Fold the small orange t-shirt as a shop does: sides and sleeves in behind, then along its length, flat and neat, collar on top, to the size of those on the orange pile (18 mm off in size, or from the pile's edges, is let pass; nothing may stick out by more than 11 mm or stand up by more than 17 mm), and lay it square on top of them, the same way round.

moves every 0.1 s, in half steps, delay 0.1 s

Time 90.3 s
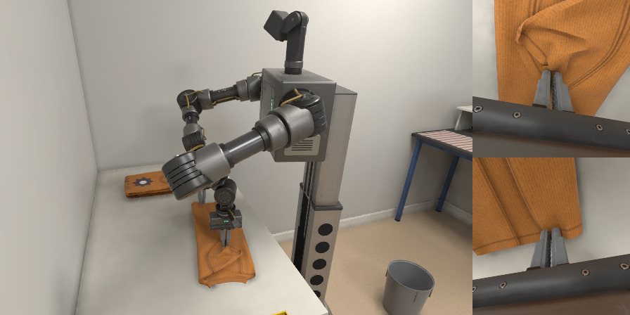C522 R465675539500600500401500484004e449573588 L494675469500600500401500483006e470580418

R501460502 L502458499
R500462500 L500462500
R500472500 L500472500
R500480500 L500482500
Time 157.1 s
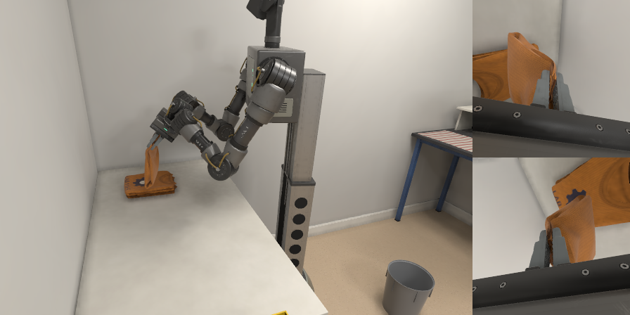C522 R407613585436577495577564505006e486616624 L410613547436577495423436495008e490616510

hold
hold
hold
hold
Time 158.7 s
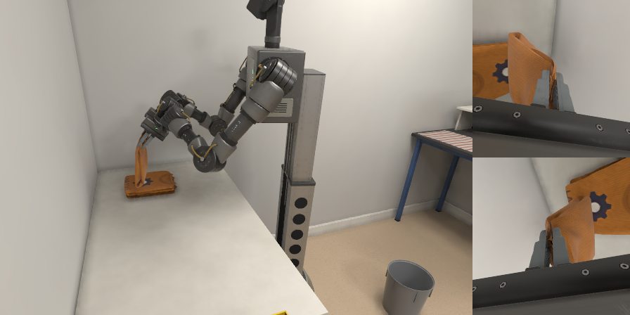C522 R391614588437577488575564514006e477612627 L398614550437576488425436486008e478607506

R454504507500492500500 L466504512501492502500
R452504508501490502500 L466504512501492502500
R455506509500490500500 L466506509500492500500
R458506507500490500500 L469506510500490500500
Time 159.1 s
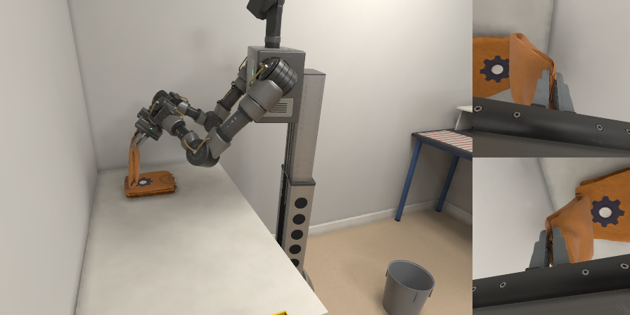C522 R381615590438577485574564519006e471608631 L391615553437576485426435482008e471602507

R461504508500492500500 L471506509500492500500
R463506507500492500500 L473504508500492500500
R466504505500494500500 L475504509500494500500
R471504505500494500500 L479504507501494502500
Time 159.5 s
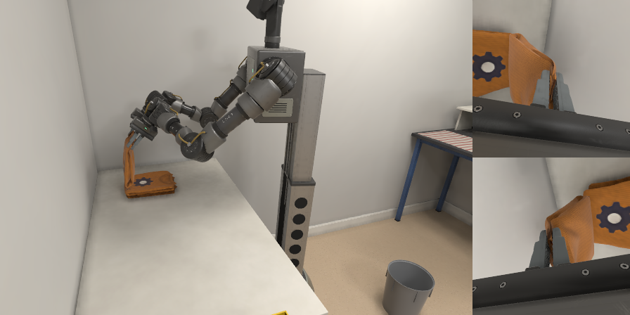C522 R374616591439577481574564523006e465604634 L385616554439577481427436478008e466597509

R477504504 L482504505
R488504502501496502500 L490502503502496499500
R496500500501498502500
L500498500500500500500
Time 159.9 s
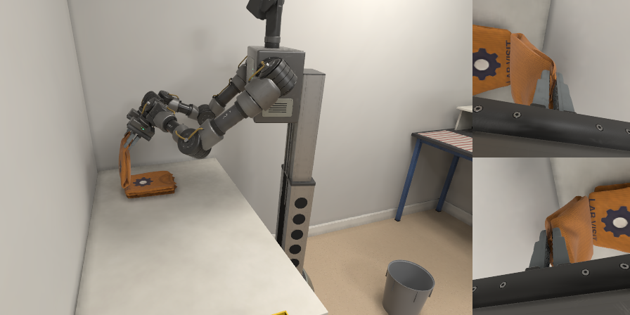C522 R369617592439577480573564525006e462601637 L382617555439577479427436475008e464594510

hold
hold
hold
hold
R502500499
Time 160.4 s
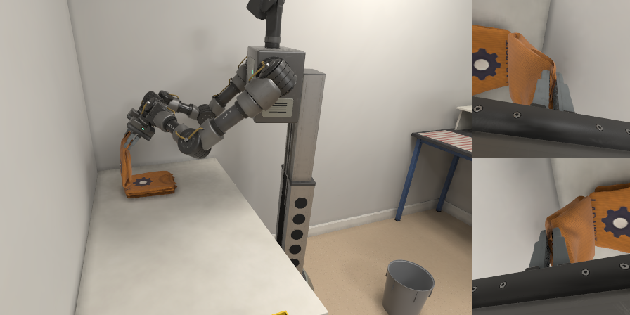C522 R369617592439577480573564525006e462601637 L382617555439576479427436476008e463594510

hold
hold
hold
hold
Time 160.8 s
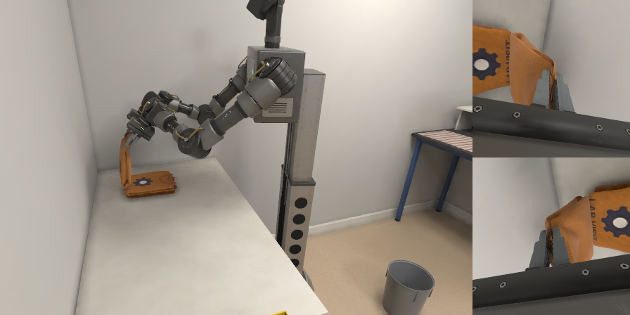C522 R370617592439577480573564524006e462601637 L382617555439576479427436476008e463594510

hold
hold
hold
hold
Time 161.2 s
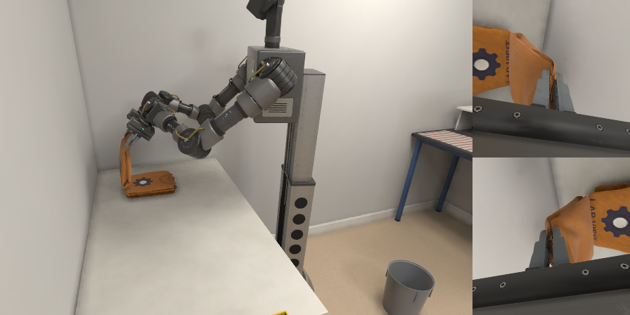C522 R370617592439577480573564525006e462601637 L382617555439576479427436476008e463594510

hold
hold
hold
hold
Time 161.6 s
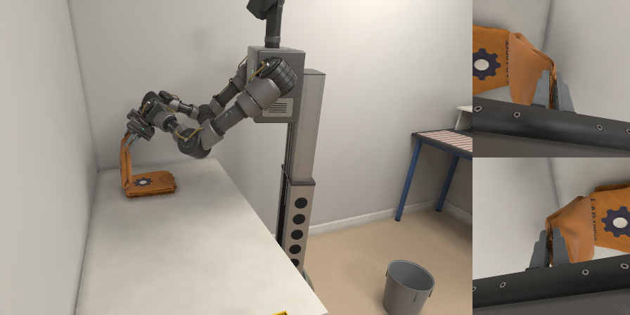C522 R370617592439577480573564525006e462601637 L382617555439576479427436476008e463594510

hold
hold
hold
hold
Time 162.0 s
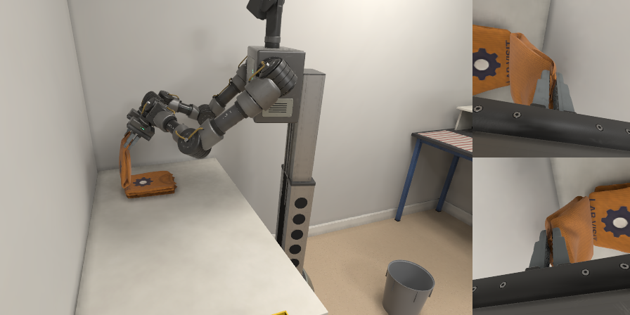C522 R370617592439577480573564525006e462601637 L382617555439576479427436476008e463594510

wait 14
R502506499498500501500 L503506501
R503512501 L505514502
R503518501499498503500 L505518502501498502500
R505518502 L505518502
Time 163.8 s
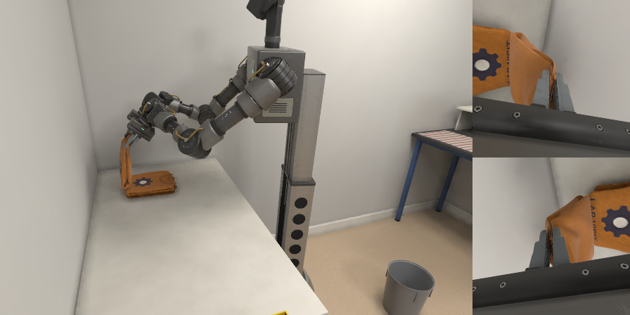C522 R370618592439576479572565524006e463601638 L382618555439576479427436476008e464594510

R507518501499500503500 L505518502499500503500
R508520502499500503500 L508520502
R511520503 L511520503499500503500
R515520506499500503500 L515520506499500503500
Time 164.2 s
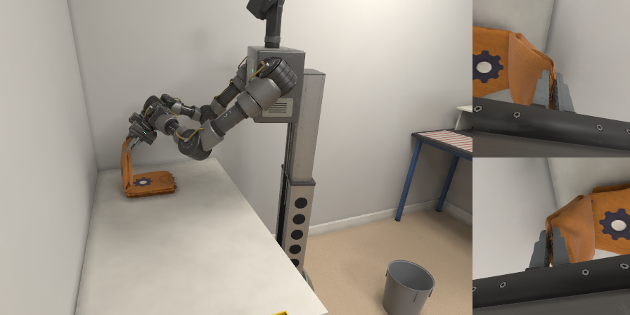C522 R371622592437575479571566524006e465603641 L383622556438575479428434476008e464594508

R517516506497500504500 L520518507499500503500
R523516508 L523516508499500503500
R524514507499500503500 L524516510500500504500
R525516509500500504500 L524516507
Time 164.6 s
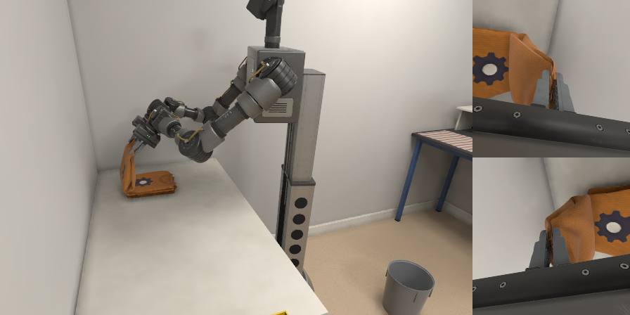C522 R374626593436574478570568523006e468606645 L387626557436574479430433476008e465595507

R525518509 L526516506499498503500
R525518509497498504500 L527518508497498504500
R525520509497500504500 L526520511498500505500
R526522511498500505500 L526522511
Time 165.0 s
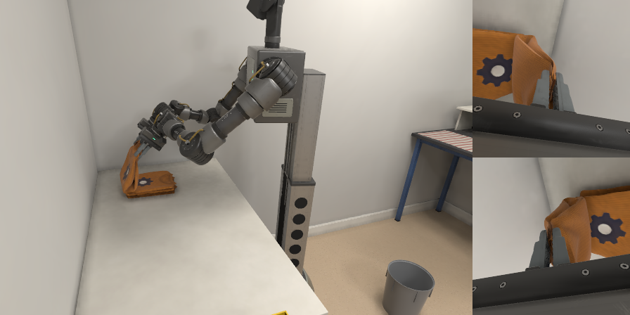C522 R379629595434572477568569523006e473609650 L392629559435572478432431477008e466596505

R527522508 L525522509499500503500
R527522508500500504500 L525524509499500503500
R525522509498500505500 L525524509498500505500
R526526511 L526524511
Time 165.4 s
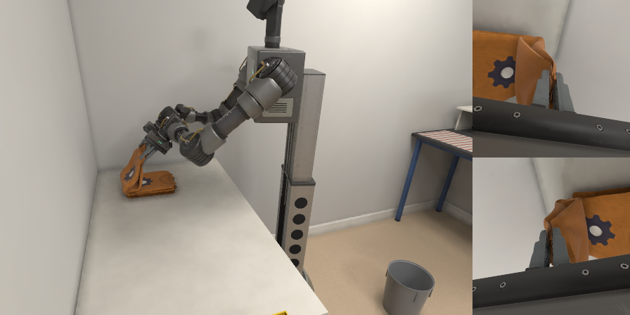C522 R384633597432570477566571522006e479612656 L396634561433570477433429477008e466597503

R526524511497500504500 L526524511497500504500
R528526510 L528524510499500503500
R526526511498500505500 L527524508498500505500
R525526509 L525526509
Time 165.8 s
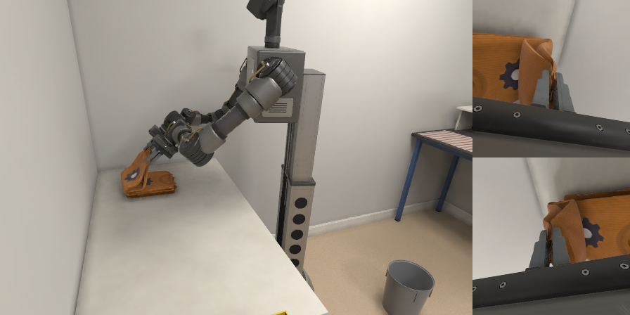C522 R389638599431568476565573521006e484613662 L402639563431568477435427478008e466596503

R524528507498498505500 L523528508498500505500
R523528508498500505500 L523530508
R523530508498500505500 L523528508500498504500
R522528506500500504500 L523528508499498503500
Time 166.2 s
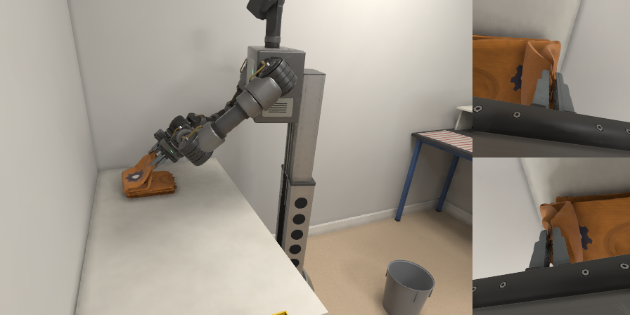C522 R394644600429566475562575521006e489614667 L406644564428566476438425479008e465596503

R522528506500500504500 L522526506497500504500
R520526507498500505500 L522528506497500504500
R520528507 L520528507498500505500
R518528508499500503500 L518528508
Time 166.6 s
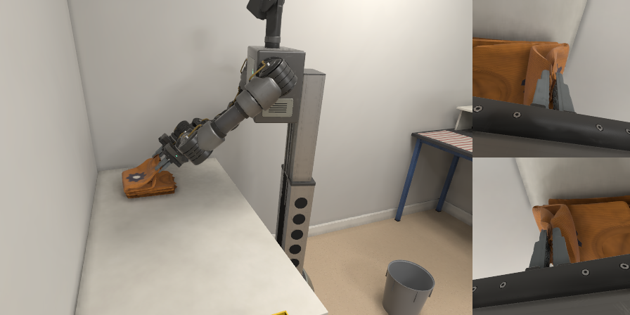C522 R398649601427563475560577520006e494615670 L411650565427564475440423480008e465596506

R516528509498500505500 L516526507499500503500
R515530510 L516526507499500503500
R516528507 L516526507
R513524507499500503500 L513526507499500503500
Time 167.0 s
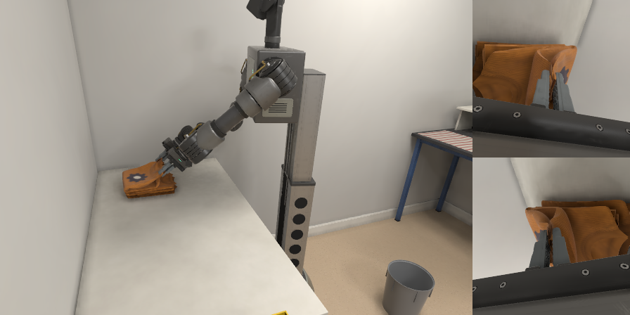C522 R401655603425561475558579519006e498616671 L414655566425562475442421480008e465596508

R512524505497500504500 L512524505499500503500
R511524503 L509524504500500504500
R508524502500500504500 L508522502499500503500
R507522501 L505522502499500503500
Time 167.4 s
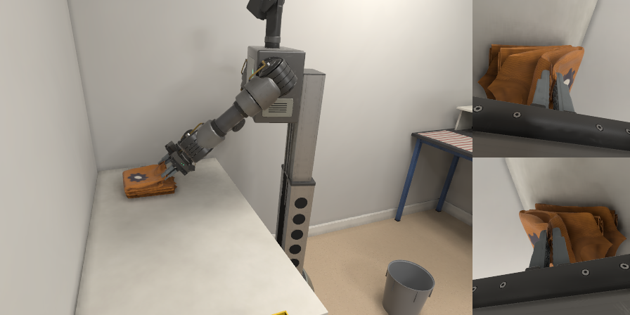C522 R404660604424560474557580518006e501617672 L416660568424560475443420481008e465596511

R506522499499500503500 L505520502499500503500
R504518500499500503500 L505520502499500503500
R504518503 L505518502
R504516503 L505516502498500501500
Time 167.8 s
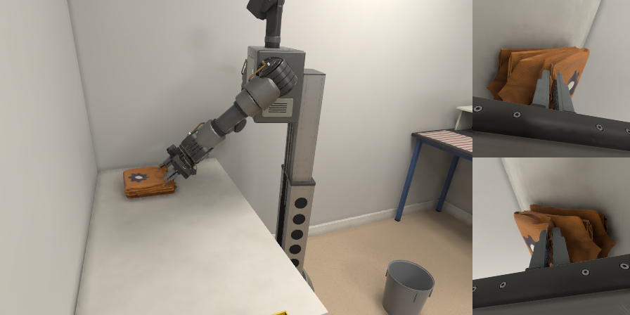C522 R405664604423558474555581518006e503618671 L417664568423558474445419481008e466596514

L503510501
R502504499
hold
hold
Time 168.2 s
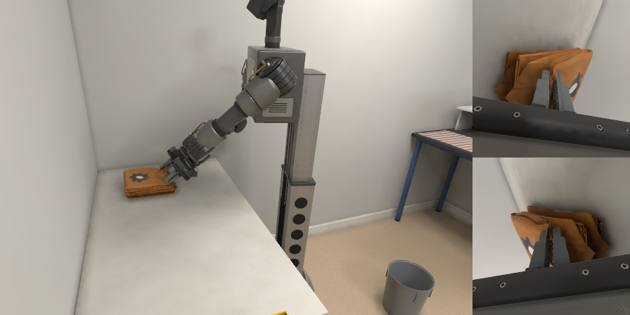C522 R405666604422557474555582518006e503618670 L418666568423558474445418482008e467597515

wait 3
Re511506491
Re529516475
R499500498498500501500e543524458
Re547526449
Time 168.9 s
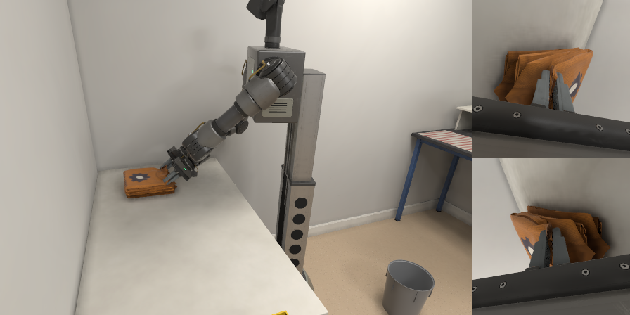C522 R405666604423557474555582518006e506620668 L418666568423558474445418482008e467597515

Re545524445
Re542520440
R500502500e540518437
Re534514442
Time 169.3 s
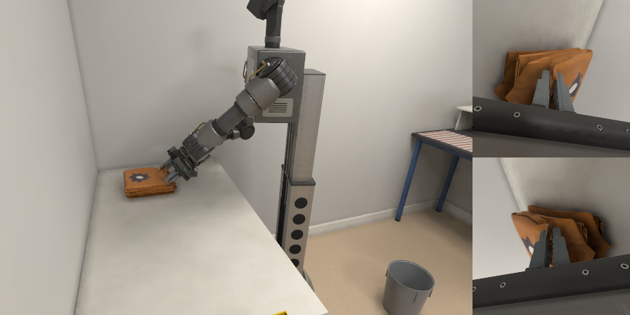C522 R405666604422557473554582518006e514624658 L418666568423558474445418482008e467597515

hold
hold
hold
hold
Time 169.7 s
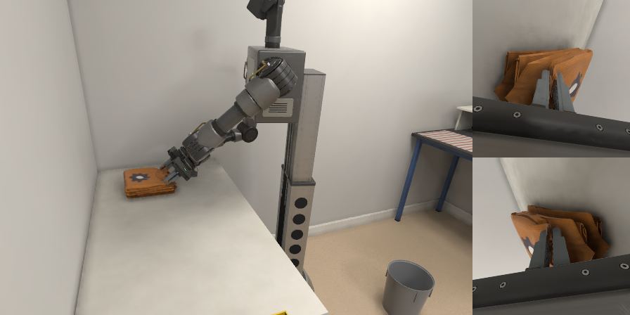C522 R405666604422557473554582518006e519626651 L418666568423558474445418482008e467597515

R500500500
hold
hold
hold
hold
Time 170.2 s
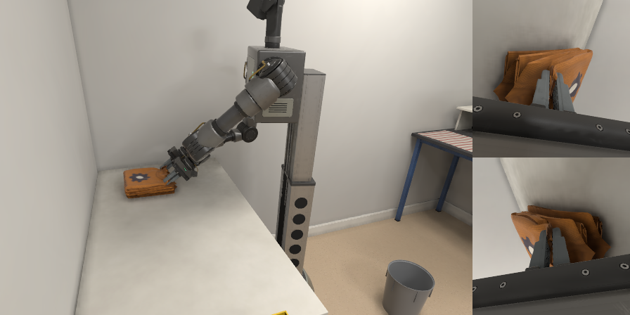C522 R405666604422557473554582518006e519626651 L418666568423558474445418482008e467597515

hold
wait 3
R503502501502500499500 L502502499501500502500
R505504502 L504504498
R505506502502498499500 L504506500
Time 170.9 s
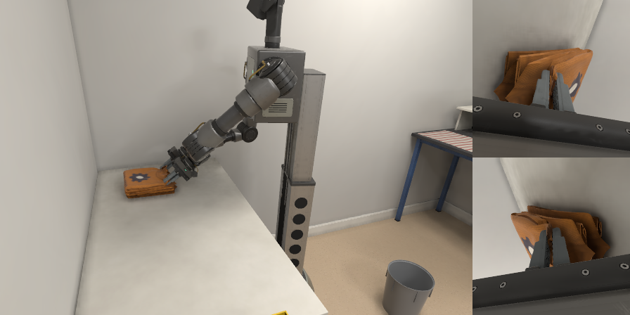C522 R406666604422557474554582518006e519626651 L418666568422557474446418482008e467597515

R505506502502498499500 L504508500
R506508503 L507508501
R506508503 L507508501
R505508502 L505508502
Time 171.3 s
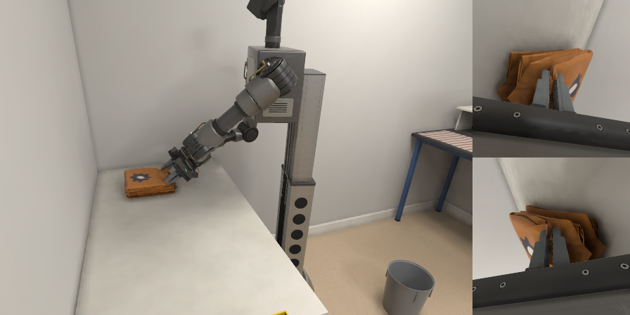C522 R407667604422557473554582519006e519626651 L419667568422557474446418481008e467597516

R500500500 L497500499
L497498499
hold
hold
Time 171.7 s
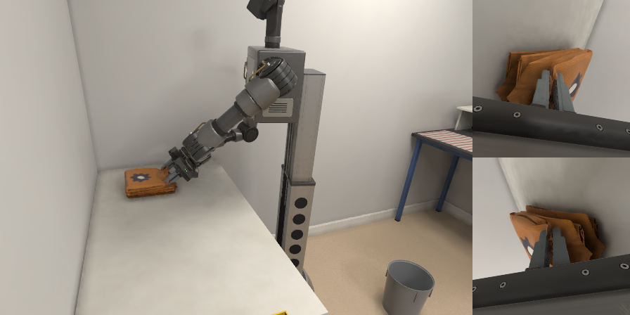C522 R407667604423557473554582519006e519626651 L419667568422557474446418482008e467597516

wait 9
R498498501500500500506 L501500497499498498505
R497496499500500500514 L500498496499498498513
R496494500 L498494496
R497498499501500497511 L495494498500500500515
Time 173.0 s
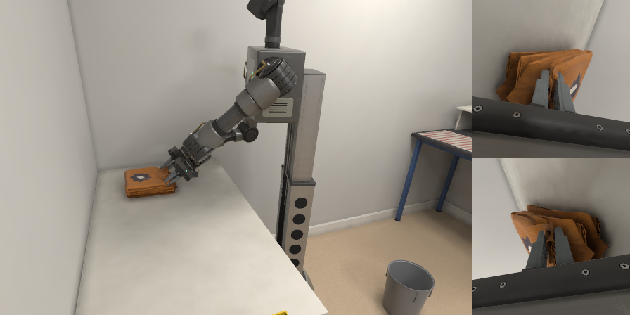C522 R406666604422557473554582518019e519626651 L419666568423557473446418481015e467597515

R493492499 L493494499
R493494499502500499505 L495496498502500499505
R496492500 L497492499
R503494501 L503494501
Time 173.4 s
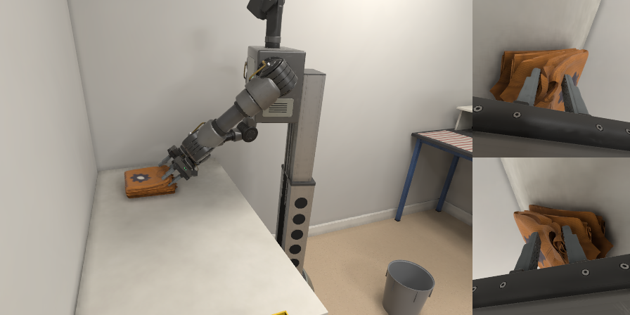C522 R406665604423558473555582519035e518626651 L418665568423557473446418481035e466597514

R511494503 L509494504
R519496506 L517496506
R524496510 L525496509
R528498510 L528498510
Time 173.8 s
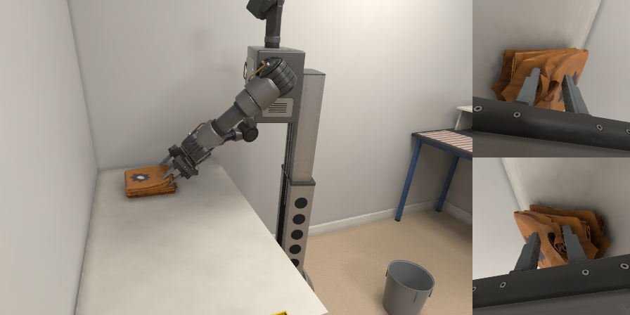C522 R407664605423558474554582519035e520626652 L420664568423558474446418481035e466597514

R527496508 L528496510
R527496508 L526496511
R525492509 L526492511
R526490511 L526490511
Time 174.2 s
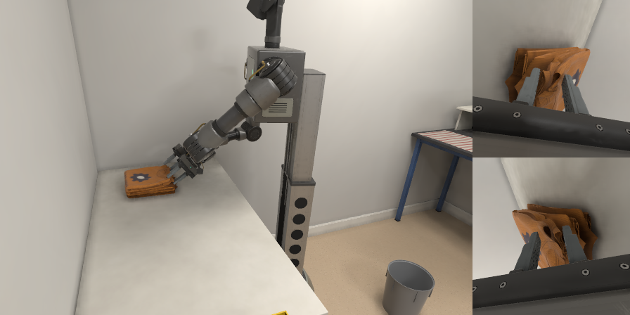C522 R413663607423558474554582519035e525626655 L425663570423558474446418481035e467598515

R525488509 L525488509
R520486507 L520488507
R514492504 L512492505
L504496500
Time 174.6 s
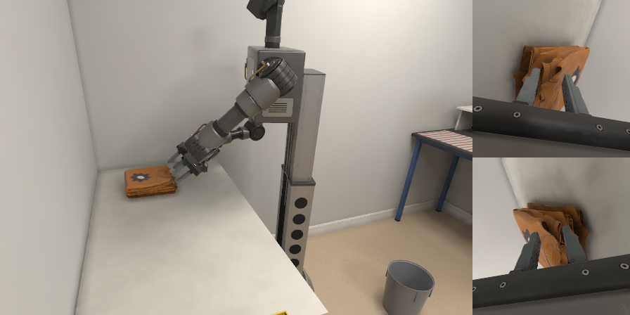C522 R417661608423558474554582519035e530625657 L430661572423558474446418481035e468598515

R500500500
hold
hold
R498490496499500498474 L498490496499502498474
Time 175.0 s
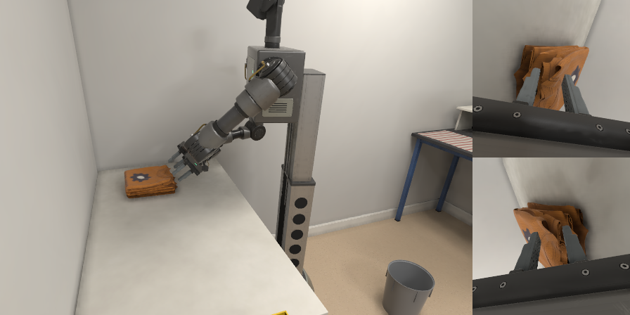C522 R418661609423558474554582519035e530625658 L430661572423558474446418481035e468598515

R497478495500502496500 L498480492498504496500
R495468491502502495500 L496470489500504496500
R494466489501500493500 L497466486502504495500
R493462488502500492500 L495460482502504495500
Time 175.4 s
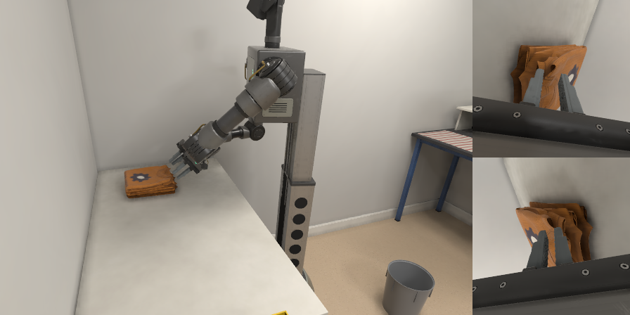C522 R417657608424560475556580519008e529626657 L430657571423559475444419482017e467598512

R493458488502500492500 L494458481502506495500
R486458483504500491500 L486458478502506495500
R476460481503500489500 L478462473502506492500
R467460477503500489500 L470464471502506492500
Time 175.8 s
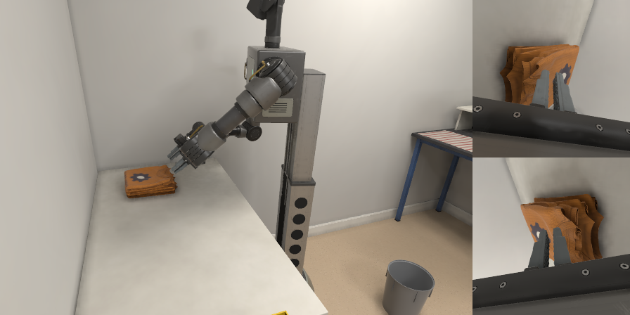C522 R416649605427564475561577520008e524626655 L429649567425562478440422483009e467597504

R465462478503500489500 L467464470502506492500
R466460475503498489500e444498449 L467462470502506492500
R466460475505500488500e446496439 L467462470502508492500
R466460475505500488500e446492431 L467462470502508492500
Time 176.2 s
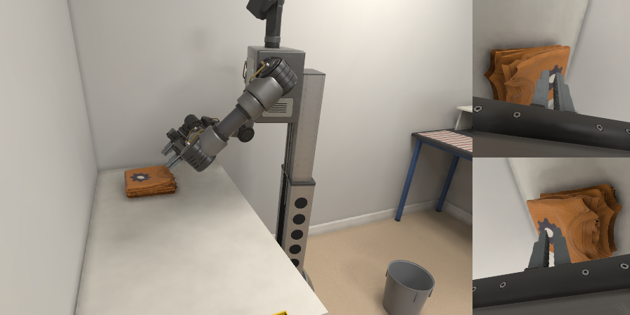C522 R409642601432570477566572522008e512625648 L423642562428567482434426485009e469598494

R466460475503500489500e446488431 L467462468501508493500
R467462477503500489500e447486438 L467464470501506493500
R468462479503500489500 L468464472501506493500
R469464481504500491500 L472466474501506493500
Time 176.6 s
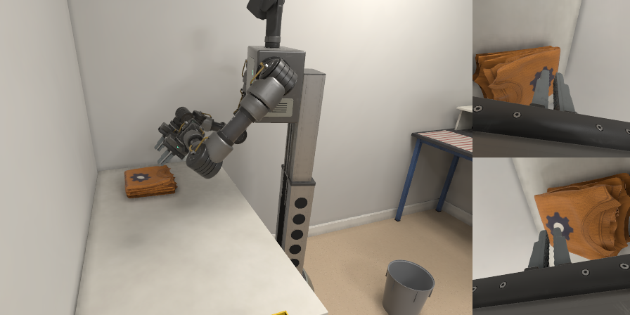C522 R403634596438575479571566524008e502624635 L416635556431572487430430488009e475602489

R472466481504500491500 L473468476502506495500
R475472484504500491500 L476470477502506495500
R478472485502500492500 L477472479
R481476486502500495500 L480478481500504496500
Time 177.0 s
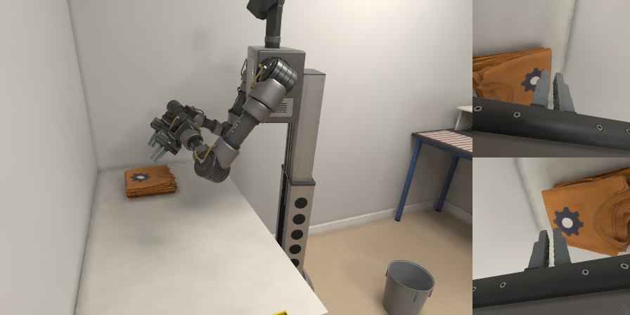C522 R397627592443580480576560525008e492619627 L411628551435575490426434490009e482608490

R484478488502500495500 L483480486
R490488494 L491488491501502497500
hold
hold
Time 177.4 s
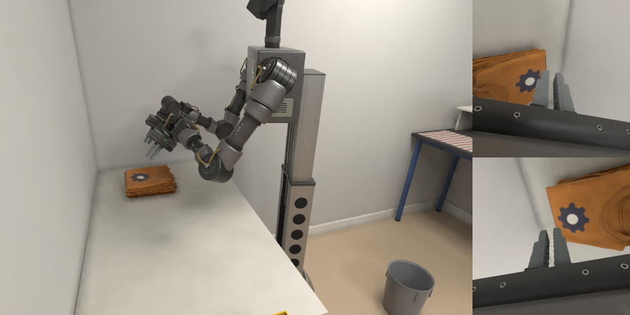C522 R394623590446582481578557526008e486616623 L407625547436577492424436491009e484611493

hold
R506512503 L506510511499500498500
R514524508502498499500 L510522522
R521534513501496497500 L516532533502500495500
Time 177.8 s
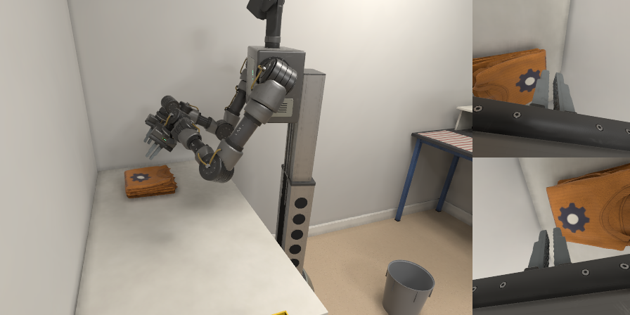C522 R394624590446582481578557526008e487616623 L408625548437577492423436491009e485611494

R525538516501496497500 L519536538501500493500
R528544517501496497500 L521542543502500492500
R530550518503496496500 L521546546501500493500
R528556519503496496500 L520552548502500492500
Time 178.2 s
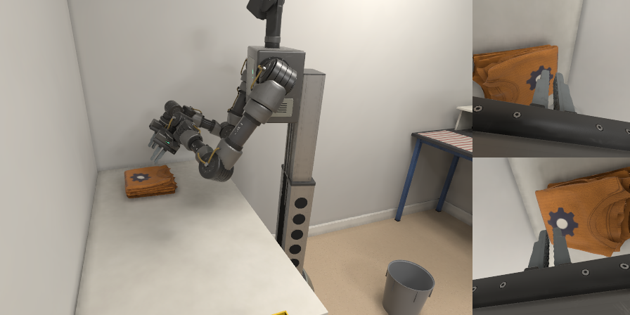C522 R398631593448583481578556529008e493619624 L411632555440580492421439491009e484611497

R523560517503496496500 L515556549501500490500
R519560517502496495500 L512558546501500490500
R516558512 L508558544501502490500
R515556510501496497500 L507556537501502493500
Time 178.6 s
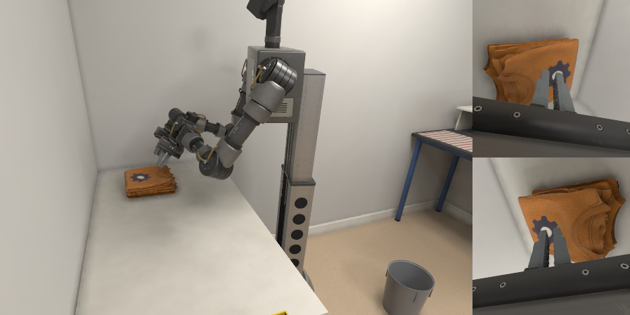C522 R403642596451585481579553532008e499622627 L414643564445583493418444490009e484611503

R512552509501496497500 L507550533501500493500
R509544509501496497500 L505540529502500495500
R508534507501498497500 L503534526502500495500
R505522504 L502522512
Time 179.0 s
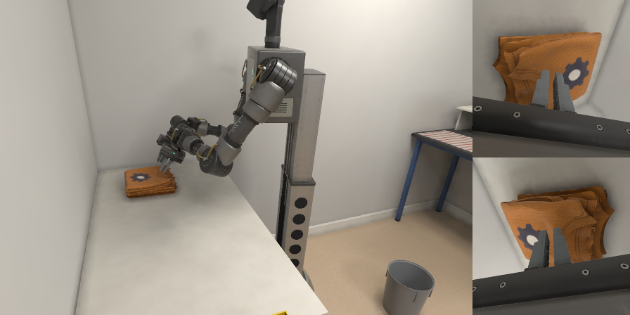C522 R405653598453586480579551534008e503623631 L415653571449586494415448490009e483611509

L501508506
hold
R502498499
hold
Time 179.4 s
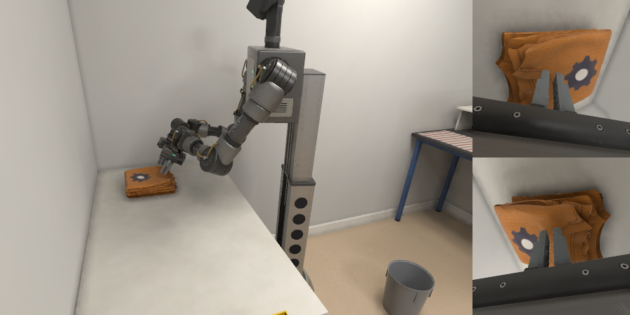C522 R406656599454586480579551534008e503624632 L415656573450586494414450490009e483611510

R501502502
R501506502 L500504500
R500508500 L502508499
R502508499 L502510499
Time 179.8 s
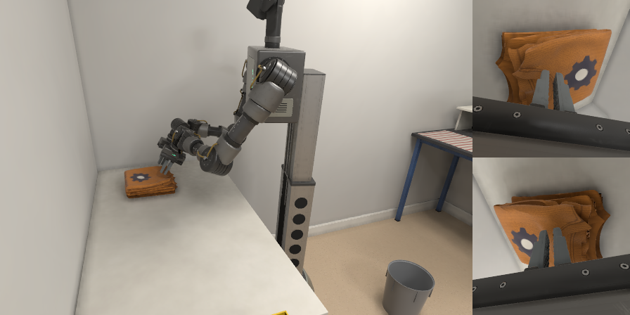C522 R406656599454586480579551534008e503624632 L415656573450586494414450490009e483611510

R500508500 L500508500
R500508500 L500508500
R500508500 L501508502
R503508501 L501510502
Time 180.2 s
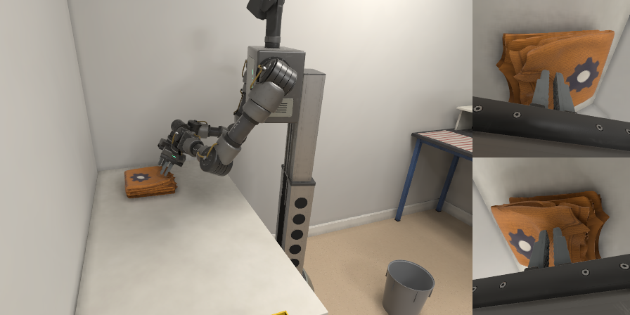C522 R406658599454586480579550534008e504624633 L415658573450586494414450490009e483611510

R503510501 L500508500
R502510499 L502508499
R500508500 L502508499
R500508500 L500510500
